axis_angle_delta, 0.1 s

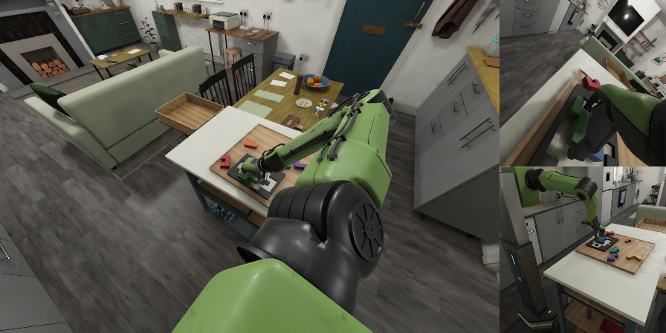R 356 -424 41, 2 -9 -100, 100 0 2, 52, tips 14 0 124, 15 91 126, 6 45 64, -10 42 56. Base. Head -53 52. Camera 95 -61 684, 37 -50 -78, -80 -60 0

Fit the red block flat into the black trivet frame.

position: 0.0 0.0 0.1; gripper: 5.5; thumb: 0.1 0.0 0.0; index: 0.0 0.4 0.0; middle: 0.0 0.0 0.5; ring: 0.0 -0.2 0.8
